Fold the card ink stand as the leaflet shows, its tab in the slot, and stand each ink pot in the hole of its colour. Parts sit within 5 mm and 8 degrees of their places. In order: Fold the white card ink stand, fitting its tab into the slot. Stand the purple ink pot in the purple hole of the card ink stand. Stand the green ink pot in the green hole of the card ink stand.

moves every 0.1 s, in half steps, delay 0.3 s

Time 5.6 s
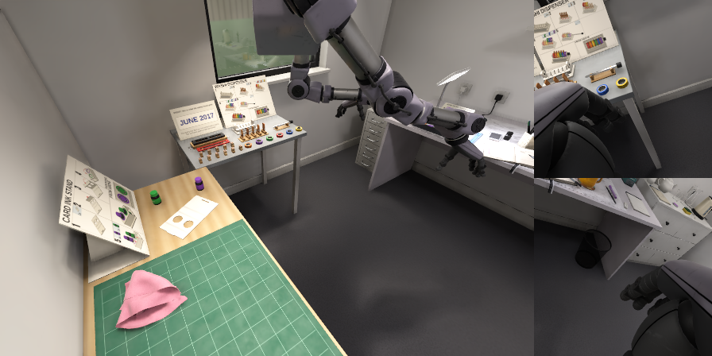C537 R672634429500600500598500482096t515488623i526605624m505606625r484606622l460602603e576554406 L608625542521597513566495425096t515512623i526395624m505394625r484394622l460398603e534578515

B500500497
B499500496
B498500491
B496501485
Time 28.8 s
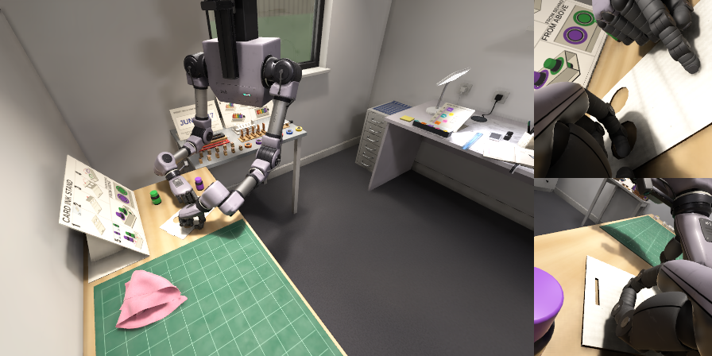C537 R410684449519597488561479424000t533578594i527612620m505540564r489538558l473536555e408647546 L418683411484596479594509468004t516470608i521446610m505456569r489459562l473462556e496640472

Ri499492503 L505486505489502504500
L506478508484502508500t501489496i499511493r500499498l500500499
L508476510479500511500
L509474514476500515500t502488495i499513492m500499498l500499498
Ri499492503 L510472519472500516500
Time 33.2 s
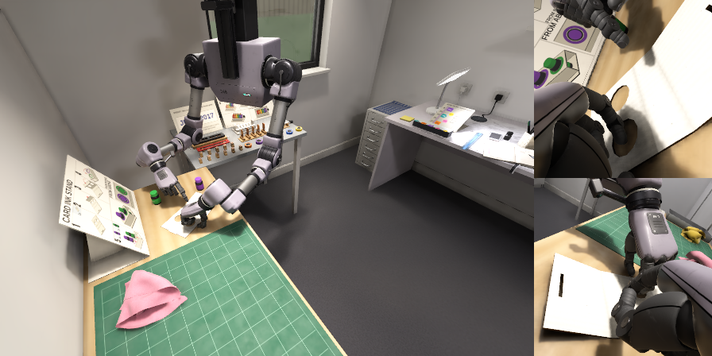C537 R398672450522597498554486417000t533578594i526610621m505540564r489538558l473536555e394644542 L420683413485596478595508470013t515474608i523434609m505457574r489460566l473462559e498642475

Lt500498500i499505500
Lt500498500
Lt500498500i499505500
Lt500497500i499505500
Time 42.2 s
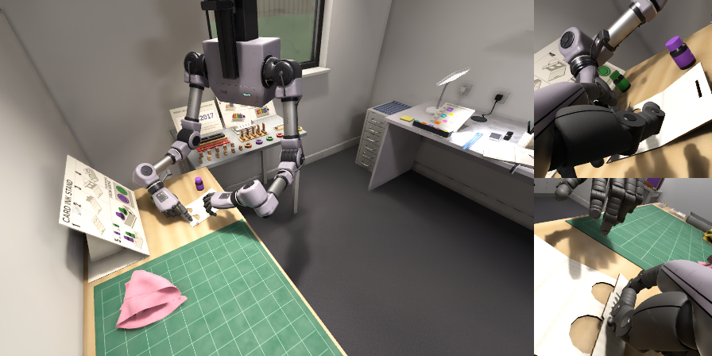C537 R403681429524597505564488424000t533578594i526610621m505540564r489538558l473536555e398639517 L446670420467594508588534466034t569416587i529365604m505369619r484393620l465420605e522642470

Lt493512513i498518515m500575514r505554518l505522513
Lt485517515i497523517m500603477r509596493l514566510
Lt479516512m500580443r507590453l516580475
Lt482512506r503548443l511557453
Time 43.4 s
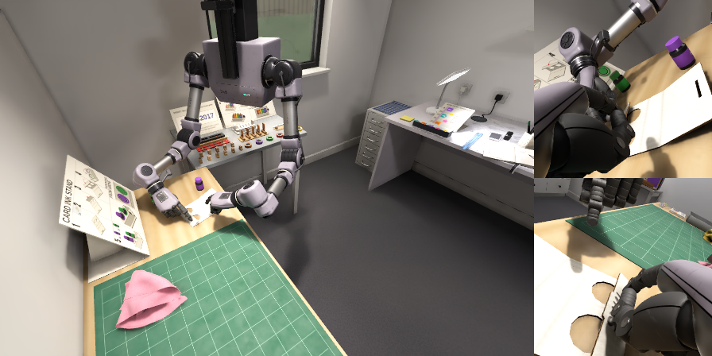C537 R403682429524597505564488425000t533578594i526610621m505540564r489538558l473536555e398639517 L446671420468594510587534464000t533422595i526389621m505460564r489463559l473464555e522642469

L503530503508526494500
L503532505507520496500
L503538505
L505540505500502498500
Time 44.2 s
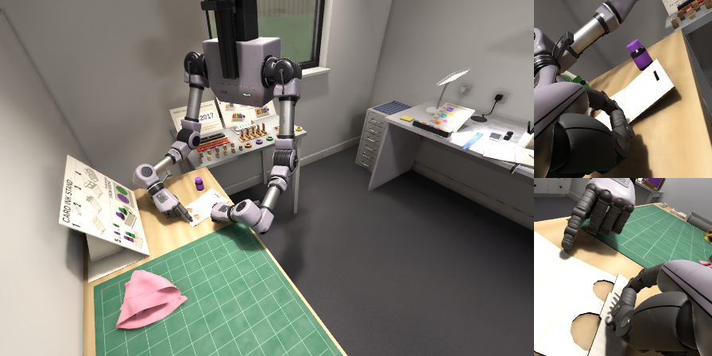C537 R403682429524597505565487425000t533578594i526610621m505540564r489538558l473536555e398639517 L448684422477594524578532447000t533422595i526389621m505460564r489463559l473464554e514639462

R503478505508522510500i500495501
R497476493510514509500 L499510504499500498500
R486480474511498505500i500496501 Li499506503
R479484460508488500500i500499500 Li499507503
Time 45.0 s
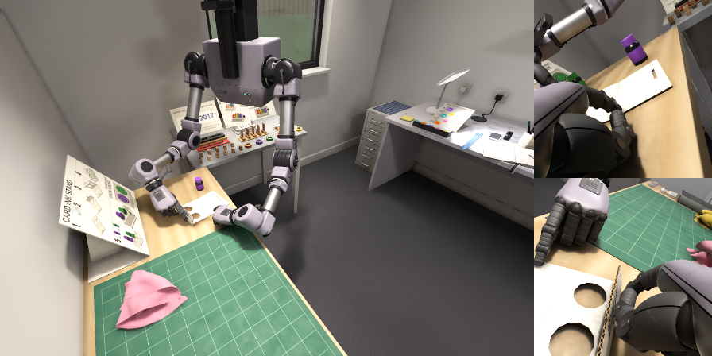C537 R401676424520597511559497419000t533578594i526604623m505540564r489538558l473536555e396635510 L449687422476594525578534447000t533422595i527385619m505460564r489463559l473464554e514639461

Ri500502500 Li499512504
hold
Li499512504
R501504502 Li499513504
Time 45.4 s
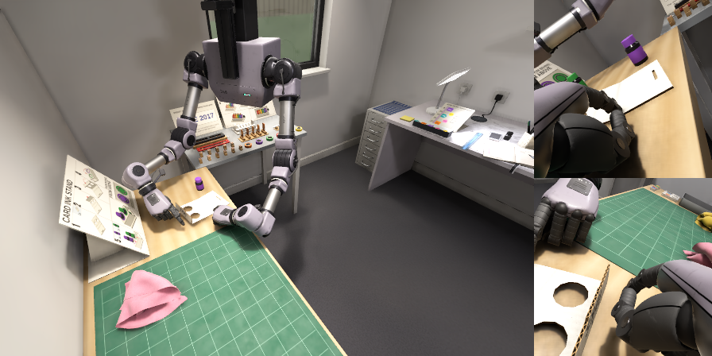C537 R399676421521597512560497420000t533578594i526610621m505540564r489538558l473536555e395633508 L449687422475594525578534447000t533422595i527386620m505460564r489463559l473464554e514638461

R509518506498496501500
R520530513496492501500 Li499514505
R528526521496492501500
R531506526
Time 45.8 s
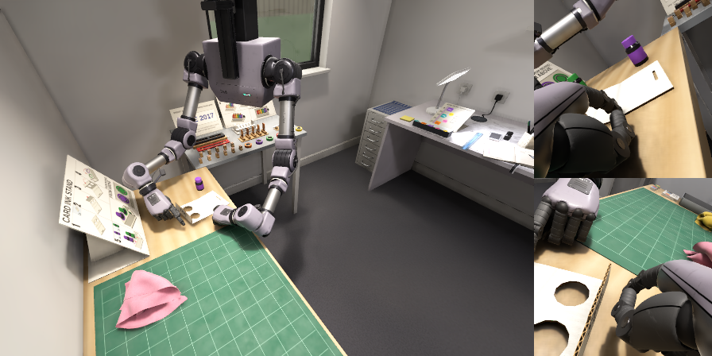C537 R400678421520597511562496421000t533578594i526610622m505540564r489538558l473536555e396634508 L448687422475594525577535447000t533422595i527387620m505460564r489463559l473464554e514638461

R525478522498496500500 Li498515505
R524460522499496498500
R524452522499494498500 Li498515505
R525452526499494498500 Li498516505
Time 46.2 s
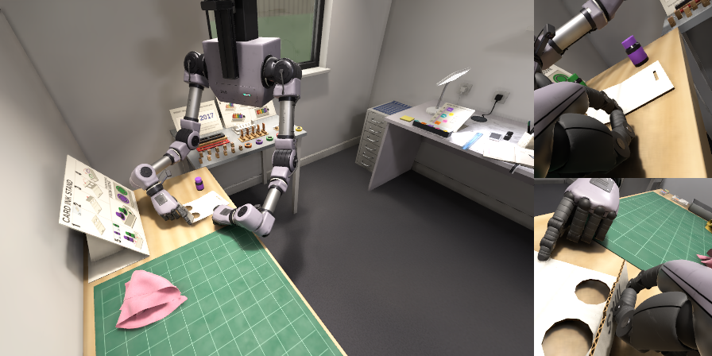C537 R404678425520598509564494423000t533578594i526610621m505540564r489538558l473536555e400637513 L448687422475594525577535447000t533422595i527388621m505460564r489463559l473464554e514638461

R529452532499494498500t500500501
R536456537499496498500
R543466545495498497500i500499500
R548476550491500496500
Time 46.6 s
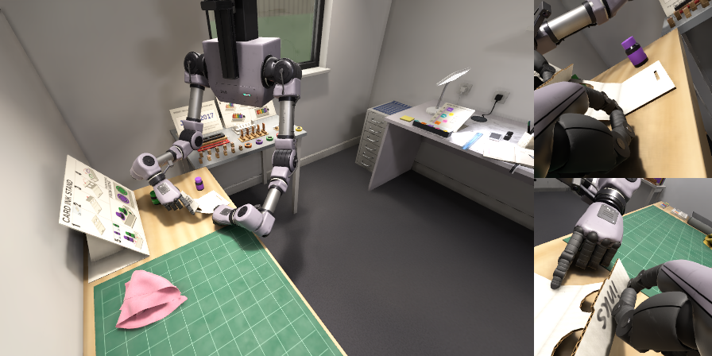C537 R410667430521597507565492425000t533578595i527611621m505540564r489538558l473536555e403639516 L448687422475593525577535447000t533422595i527388621m505460564r489463559l473464554e514638461

R548490550488500497500 Li498517504
R550498551486500499500i500499500
R548512548485500501500 Li498517504
R546524548485500503500t500499501i500499500
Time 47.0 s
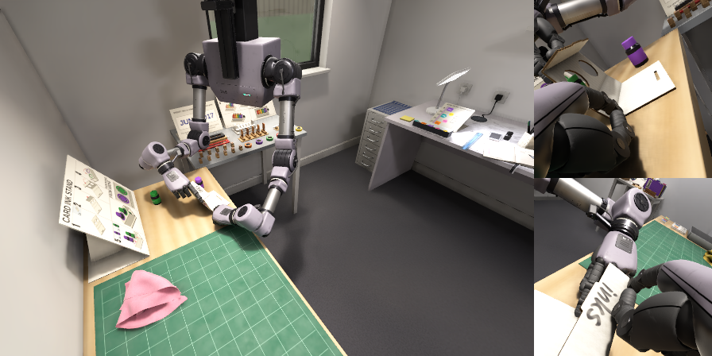C537 R420662440523597500564485425000t533579594i527611621m505540564r489538558l473536555e411644526 L448687422475593525577535447000t533422595i527389621m505460564r489463559l473464554e514638461

R539534542485500501500 Li498517505
R533542535485502501500t500498502i500498501
R527542527485502503500 Li498518505
R520540519486500505500
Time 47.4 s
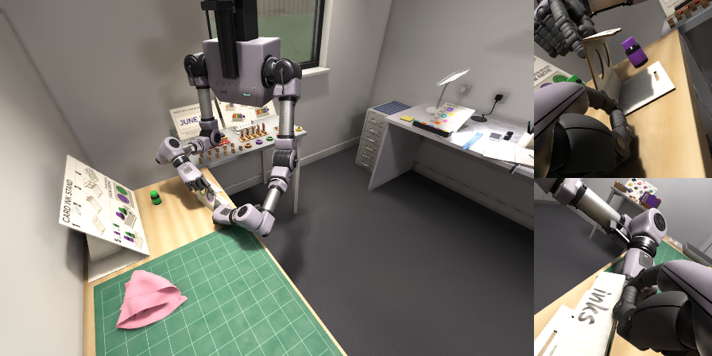C537 R429666448522597489564477427000t533579594i527611620m505540564r489538558l473536555e422647539 L449687422475593525577535447000t533422595i527389621m505460564r489463559l473464554e514639462

R510534511491498504500
R505528505497496503500
R501518502
R502510500500498502500i500497501 Li498519505
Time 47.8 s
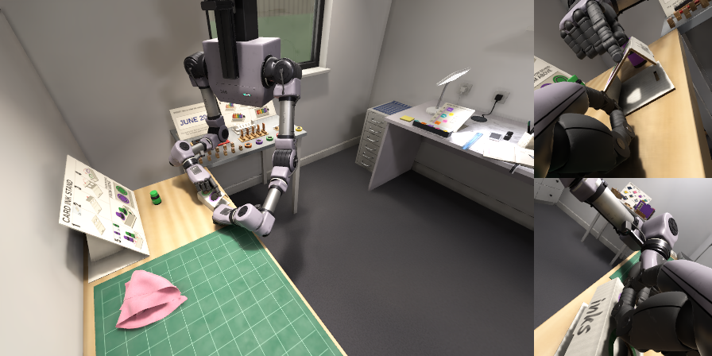C537 R432672451521596481564472428000t533578595i527611621m505540564r489538558l473536555e429647549 L449687422475593525577535447000t533422595i527389621m505460564r489463559l473464554e514639462

hold
hold
hold
R500504500i500497502 L502512499501500488500
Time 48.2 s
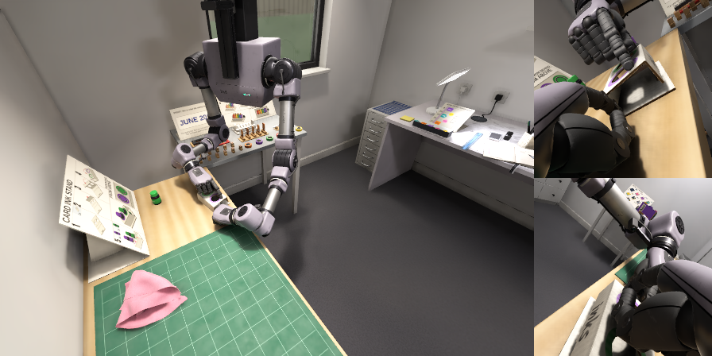C537 R432675451520596480565472429000t533578595i527611621m505540564r489538558l473536555e429647549 L448687422475593525577535447000t533422595i527389621m505460564r489463559l473464554e514639462

R498506500 L500512498506500483500
R498506500 L500510498509502481500i498520506
Ri500498501 L500510500508502483500
L502512500503500486500
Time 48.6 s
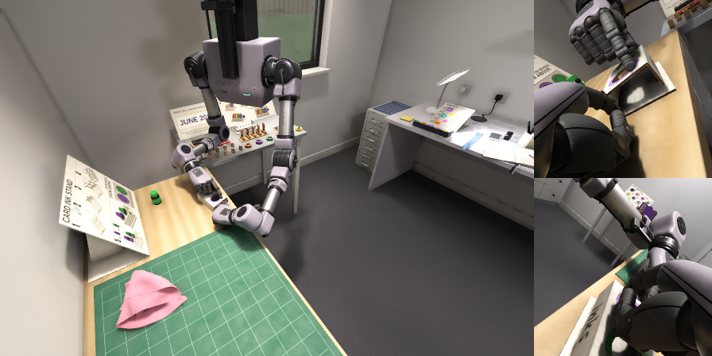C537 R432675451520596480565472429000t533578595i526611622m505540564r489538558l473536555e429647549 L448687422478593528578534447000t533422595i527389621m505460564r489463559l473464554e512638460

Ri500499500
Li498518505
hold
Ri500497500 Li498517504
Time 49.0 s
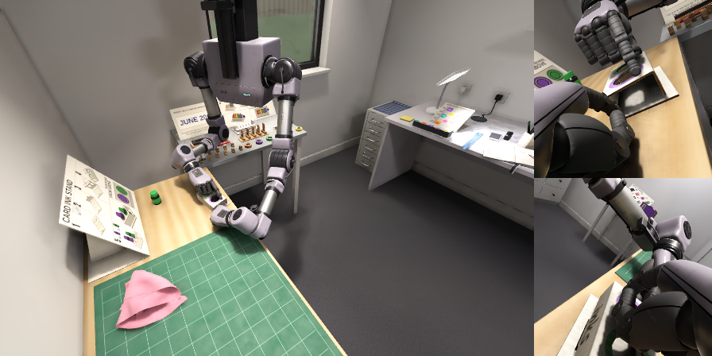C537 R432675451520596480565472429000t533578595i527611622m505540564r489538558l473536555e429647549 L449686422484593534579533448000t533422595i526390622m505460564r489463559l473464554e510636457

R502504500 L502512500
R502508500i500496501
R501510502 Li498518504
R500510502i500495502
hold
Ri500495502 Li498518504
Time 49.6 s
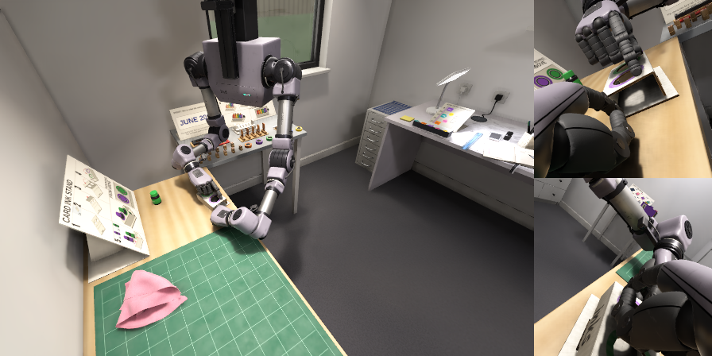C537 R432676451520596480565472430000t533578595i526610621m505540564r489538558l473536555e429647549 L449686422484593534579533448000t533422595i526390621m505460564r489463559l473464554e510636457

hold
hold
L504506501492496500500
L506498501487496503500
L518492494487496503500
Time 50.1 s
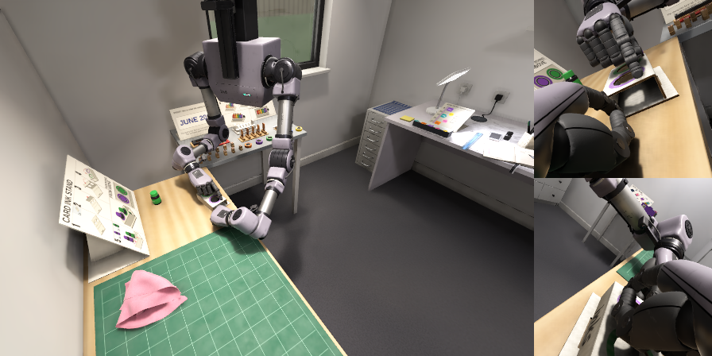C537 R432677451520596480565471430000t533578595i527611621m505540564r489538558l473536555e429647550 L449686422484593534579533448000t533422595i526390621m505460564r489463559l473464554e510636457

L527488482489498502500
R502494500i499494503 L528476478487498501500
R497482503 L517458481481496502500i500500501
R486472509501502506500 L509440488472494506500i501492499
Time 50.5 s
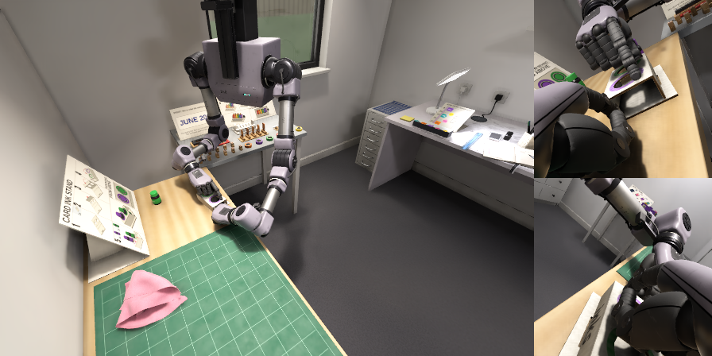C537 R432677451521596480565471430000t533578595i527611621m505540564r489538558l473536555e429647550 L451684421479594527578532447000t533422595i525404625m505460564r489463559l473464554e515638460

R469466517500504510500i500501499 L505430489466494506500i501488498
R449460531496506516500i500504498 L502426492465494508500i501490497
R431450541495510521500 L502428492467494509500i501491497
R421446547494510525500 L501444496474496506500
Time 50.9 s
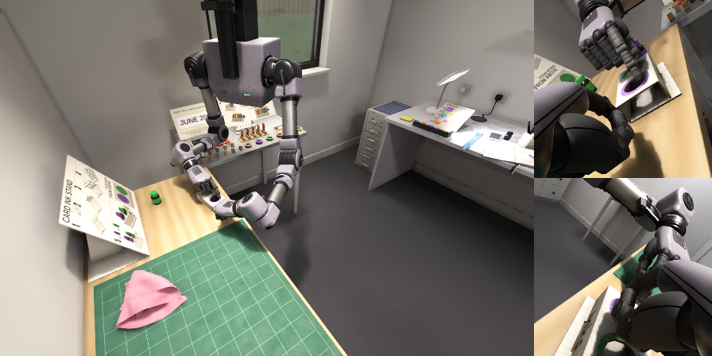C537 R429671453517597480565474429000t533578595i526606623m505540564r489538558l473536555e427648551 L454673417476597508580524445000t533422595i525399624m505460564r489463559l473464554e522639463

R423446546494510523500 L501460496481496504500
R438454537495508519500i500501500 L499478498489498504500
R457468527497506514500
R478484513
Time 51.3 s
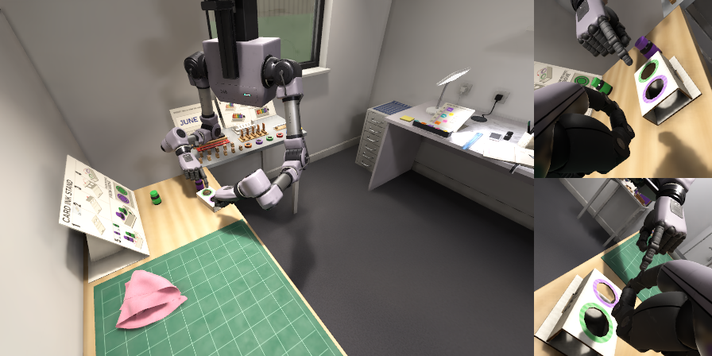C537 R413661462499597475564481425000t533578595i526609622m505540564r489538558l473536555e411647562 L454661415472595488581517443000t533422595i526391622m505460564r489463559l473464554e527640465

hold
R500500500500500502500
hold
R500502500500500500500
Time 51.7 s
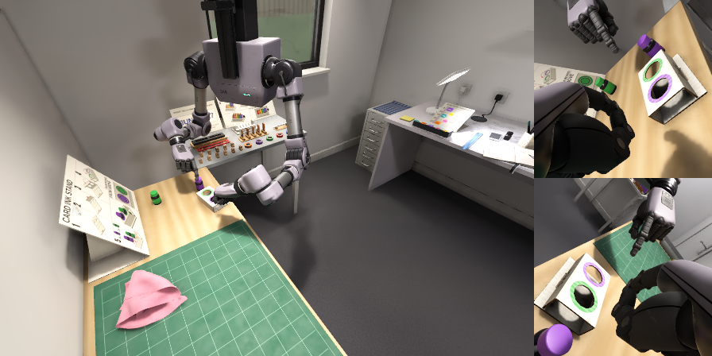C537 R407656466493596474563484424000t533578595i526610622m505540564r489538558l473536555e401645566 L454660414471595486581516443000t533422595i526390622m505460564r489463559l473464554e528640466

L500500500 B500501500
B500510500
B501524501
R507500497 B502538501
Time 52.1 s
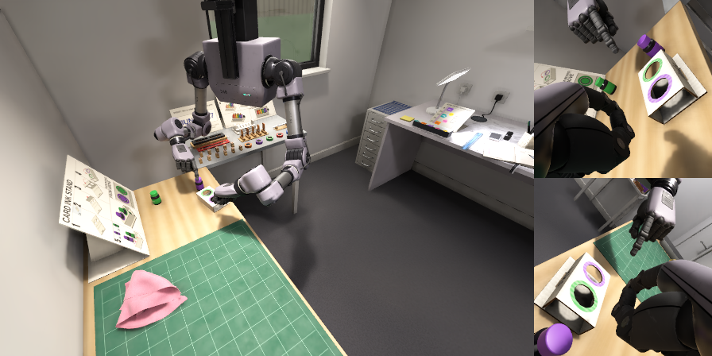C537 R407656466492596474563484424000t533578595i526610622m505540564r489538558l473536555e402645566 L454660414471595486581517443000t533422595i526390622m505460564r489463559l473464554e528640466

B503542501
B502536500
B501520500
hold
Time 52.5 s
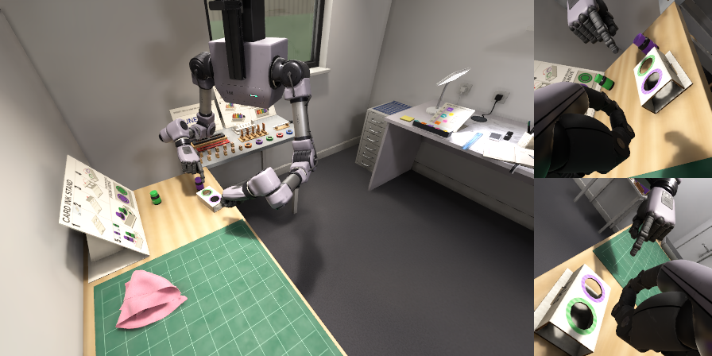C537 R421656457493596473563484424000t533578595i526610622m505540564r489538558l473536555e413645560 L468660406471595486581516443000t533422595i526390622m505460564r489463559l473464554e539640459

hold
hold
hold
hold
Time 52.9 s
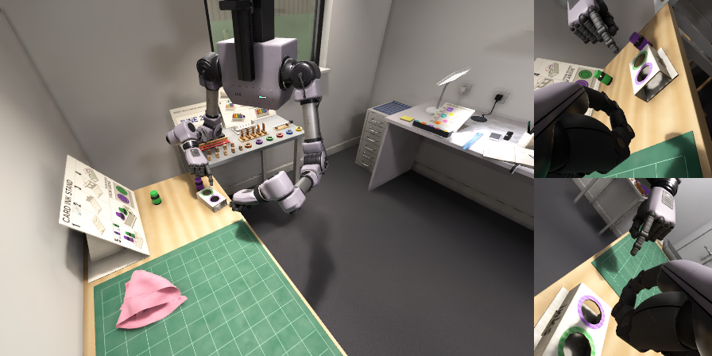C537 R422656457492596474563484424000t533578595i526610622m505540564r489538558l473536555e418645557 L469660406471595486581517443000t533422595i526390622m505460564r489463559l473464554e544640457

hold
hold
Rt500497504m500500501
Rt498479520i500498501m500499517r500500501
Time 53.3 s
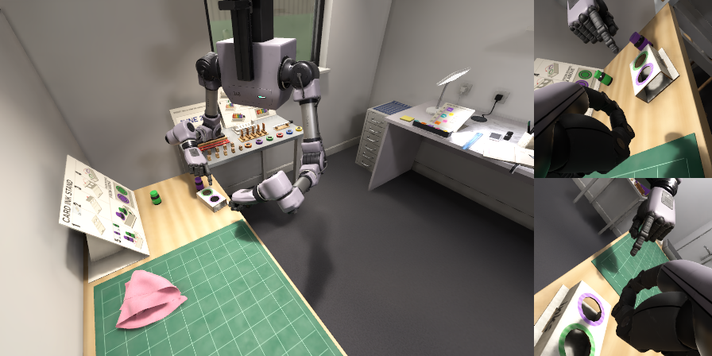C537 R423656456493596474563484424000t533578595i526610622m505540564r489538558l473536555e418645557 L470660405471595486581517443000t533422595i526390622m505460564r489463559l473464554e544640457

Rt492451531i500497502m500516546r500501503l500501501
Rt487426525i500496502m500544556r500502506l500501503
Rt485436511i500497502m500564541r500502506l500501504
Rt489455498m500552516l500501504
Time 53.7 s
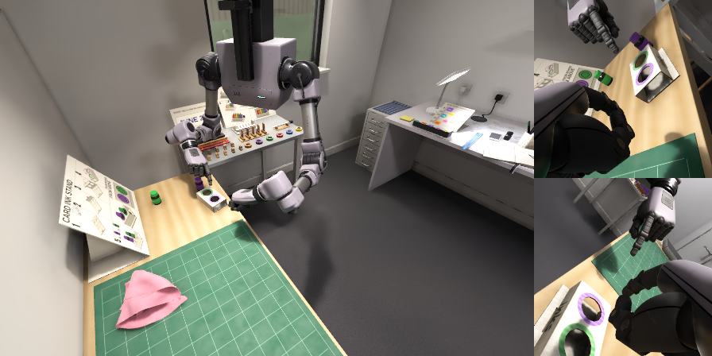C537 R423656456493596474563484424014t529547621i526609623m505544597r489538560l473536555e418645557 L470660405471595486581517443000t533422595i526390622m505460564r489463559l473464554e544640457

Rt494478496m500528502r500501502
hold
hold
R498500508498496501500t499505501i500498501m500499500
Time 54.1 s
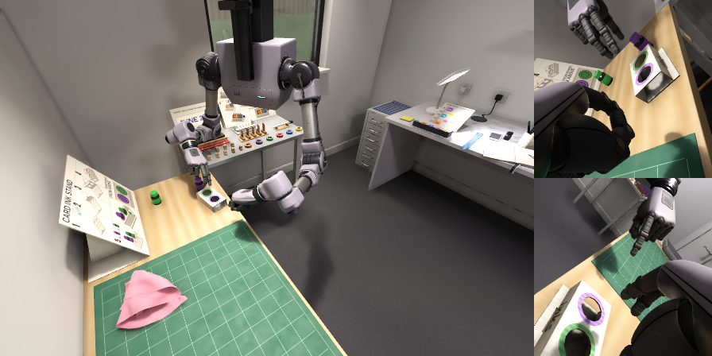C537 R423656456493596474563484424096t516490624i526606624m505605626r489540566l473537560e418645557 L470660405471595486581517443000t533422595i526390622m505460564r489463559l473464554e544640457

R496500518495492505500t500509501i499495501m500495500
R491502529492486508500t500511501i499492501m500491500
R490502535492482508500t500511500i499490500m500489500
R486500540489478510500t500511500i499490500m500489500
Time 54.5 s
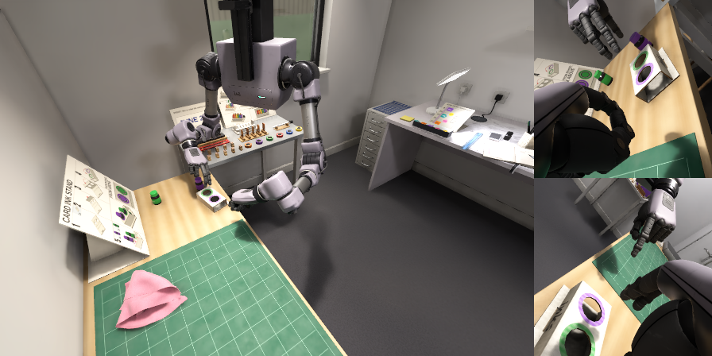C537 R422656459491595471566483427092t515495624i526602625m505603626r489540566l473537560e416644560 L470660405471595486581517443000t533422595i526390622m505460564r489463559l473464554e544640457

R486500542487478511500t500511500i499490500m500489500
R485502544487478511500t500506500i499490500m500489500
R487504544489478512500t500504500i500495500m500495500
R485502544489476512500i500495500m500496500
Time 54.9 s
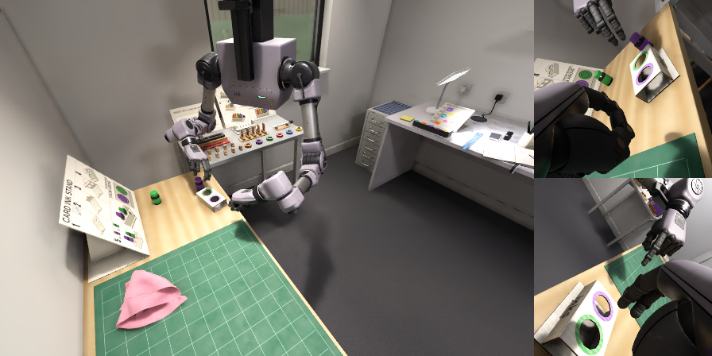C537 R420656465490592463576483438069t515507624i524591625m505590626r489540566l473537560e407638571 L470660405471595486581517443000t533422595i526390622m505460564r489463559l473464554e544640457

R486502542487478511500t500505500i500499500
R486502542488478509500t500513499i500495500m500494499r500500498l500500498
R489504537489480510500t500501500i500499500m500499500r500500501l500500499
R492502527492486508500t500496500i500499500r500500501l500500501
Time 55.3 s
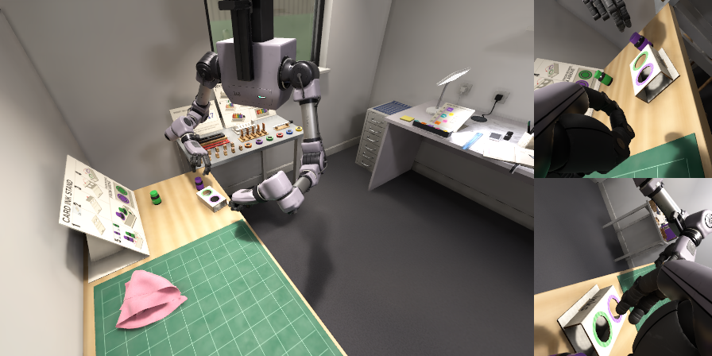C537 R417656474489588453587486452057t515511624i524584625m505583626r489540566l473537560e396627583 L470660405471595486581517443000t533422595i526390622m505460564r489463559l473464554e544640457

R493502519495490505500r500500501l500500501
hold
hold
hold
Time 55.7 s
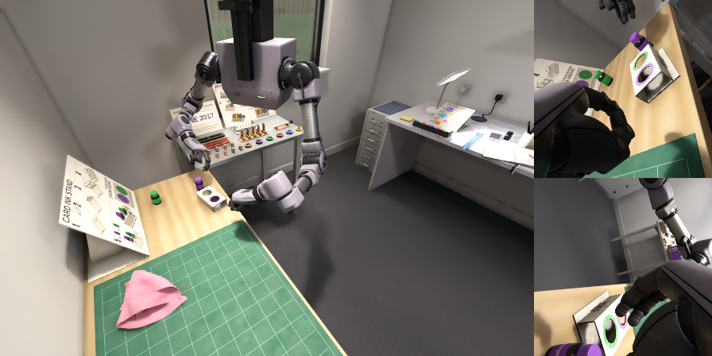C537 R415656480490584447592488463055t515512624i524582625m505582626r489540566l473537560e389618590 L470660405471595486581517443000t533422595i526390622m505460564r489463559l473464554e544640457

R498520491t500503500i500498500m500498500
R494538484t500506500i500495500m500495500
R495546478500500500500m500495500
R496542481t500505500i500495500m500495500
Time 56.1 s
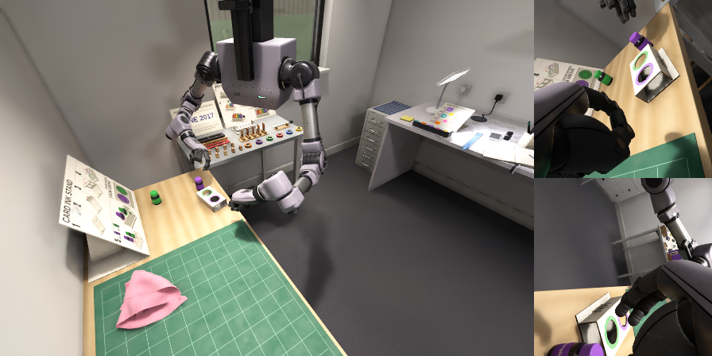C537 R415658480490584447593488464055t515512624i524582625m505582626r489540566l473537560e391619590 L470660405471595486581517443000t533422595i526390622m505460564r489463559l473464554e544640457

R496536483t500504500i500496500m500496500
R495526485i500498500
R498514489t499500500i500499500
R499504496t500501500i500499500m500499500
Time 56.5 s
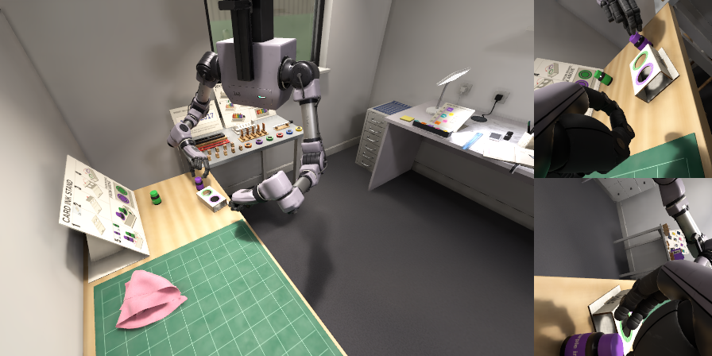C537 R414667475490584447593488464041t515519624i523575625m505575626r489540566l473537560e401628586 L470660405471595486581516443000t533422595i526390622m505460564r489463559l473464554e544640457

hold
Ri500498500m500498500
Rt500504500i500495500m500495500
Rt500505500m500495500
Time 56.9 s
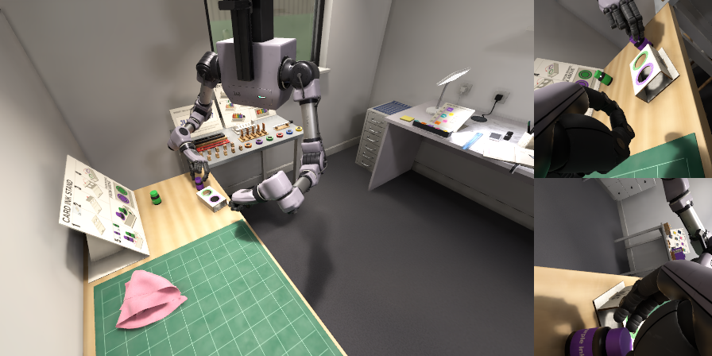C537 R413668475490584447593488464040t515519624i523574625m505574626r489540566l473537560e402630584 L470660405471595486581517443000t533422595i526390622m505460564r489463559l473464554e544640457

Ri500495500m500494500
Rt500504500i500495500m500494500
Rt500504500i500495500m500494500
Rt500504500i500495500m500499500
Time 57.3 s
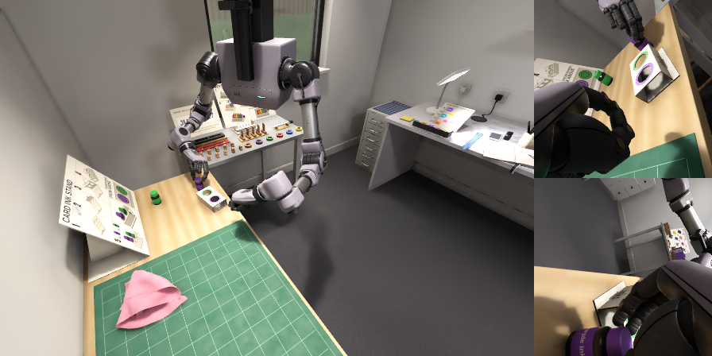C537 R413668475490584447593488464030t515524624i522569625m505569626r489540566l473537560e402630584 L470660405471595486581517443000t533422595i526390622m505460564r489463559l473464554e544640457

Rt500499500i500495500
Rt500502500i500499500m500497499
Rt500508498i500497499m500494498r500500499l500500499
Rt501514496i500496498m500492497r500500497l500500497
